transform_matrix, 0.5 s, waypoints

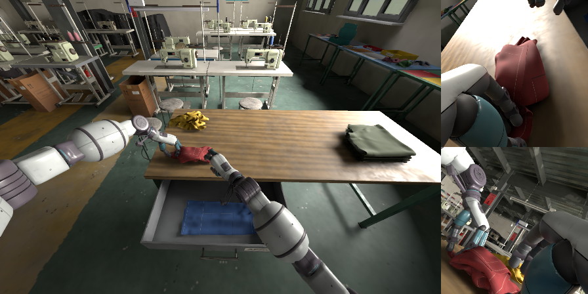R 657 52 880, 61 43 -67, 54 39 75, 40, tips 21 28 153, 30 88 155, 6 88 154. L 776 286 821, 0 -1 -100, -31 95 -1, 17, tips 21 -39 153, 30 -78 155, 6 -76 155. Base. Head 0 45. Camera 183 -1 1471, 71 0 -71, 0 -100 0
right matrix: -0.574 0.544 0.611 0.657 0.819 0.386 0.426 0.052 -0.004 0.745 -0.667 0.880; gripper: 0.040; thumb: 0.021 0.028 0.153; index: 0.030 0.088 0.155; middle: 0.006 0.088 0.154
left matrix: -0.952 -0.306 0.001 0.776 -0.306 0.952 -0.010 0.286 0.002 -0.010 -1.000 0.821; gripper: 0.017; thumb: 0.021 -0.039 0.153; index: 0.030 -0.078 0.155; middle: 0.006 -0.076 0.155
base: 0.000 0.000 0.000
head: 0.000 0.786

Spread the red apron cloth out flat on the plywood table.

right matrix: -0.574 0.545 0.611 0.657 0.819 0.386 0.426 0.052 -0.004 0.745 -0.667 0.880; thumb: 0.021 0.027 0.153
left matrix: -0.952 -0.305 -0.001 0.776 -0.305 0.952 -0.001 0.288 0.001 -0.001 -1.000 0.817; gripper: 0.000; thumb: 0.021 -0.048 0.153; index: 0.030 -0.069 0.155; middle: 0.006 -0.065 0.155
